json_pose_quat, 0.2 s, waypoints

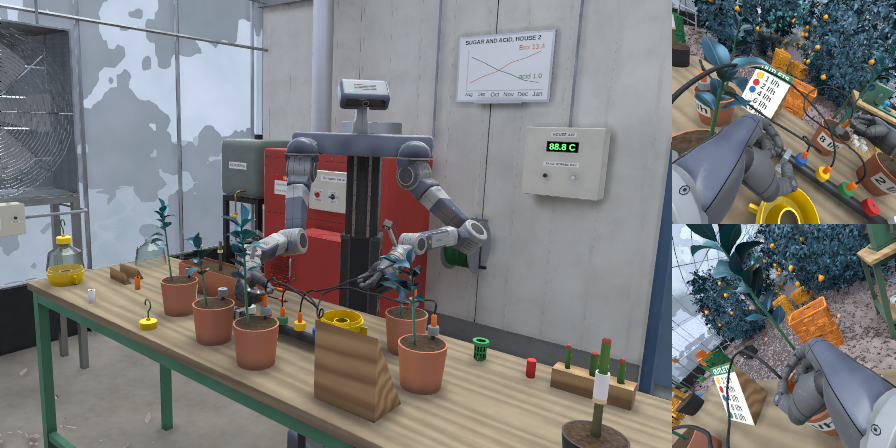R 754 -118 178, 45 84 -30, 88 -47 1, 0, tips 18 37 106, 19 51 108, 6 43 70, -10 41 62, -22 39 56. L 579 98 174, 25 -80 -54, -95 -30 0, 13, tips 17 -27 107, 17 -67 108, 7 -44 74, -10 -40 66, -21 -39 59. Base. Camera 2078 326 624, -97 -19 -18, -20 98 3
{"right": {"position": [0.754, -0.118, 0.178], "rotation": [0.299, -0.690, -0.418, -0.510], "gripper": 0.000, "thumb": [0.018, 0.037, 0.106], "index": [0.019, 0.051, 0.108], "middle": [0.006, 0.043, 0.070], "ring": [-0.010, 0.041, 0.062], "little": [-0.022, 0.039, 0.056]}, "left": {"position": [0.579, 0.098, 0.174], "rotation": [0.283, 0.709, -0.519, 0.385], "gripper": 0.013, "thumb": [0.017, -0.027, 0.107], "index": [0.017, -0.067, 0.108], "middle": [0.007, -0.044, 0.074], "ring": [-0.010, -0.040, 0.066], "little": [-0.021, -0.039, 0.059]}, "base": [0.000, 0.000, 0.000]}

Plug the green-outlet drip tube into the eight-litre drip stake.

{"right": {"position": [0.750, -0.117, 0.147], "rotation": [0.301, -0.694, -0.420, -0.501], "thumb": [0.018, 0.043, 0.104], "index": [0.020, 0.046, 0.105], "middle": [0.007, 0.043, 0.069], "ring": [-0.010, 0.041, 0.063], "little": [-0.021, 0.039, 0.056]}, "left": {"position": [0.581, 0.097, 0.172], "rotation": [0.281, 0.711, -0.517, 0.384], "thumb": [0.017, -0.026, 0.106], "index": [0.017, -0.068, 0.108], "ring": [-0.010, -0.039, 0.065]}}
